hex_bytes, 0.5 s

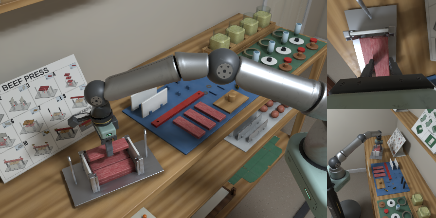R -194 790 769, 1 100 0, -46 0 89, 42. Base. Camera 892, -1 63 78, 100 1 0

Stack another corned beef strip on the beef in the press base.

8028009E6800800800A18800800800
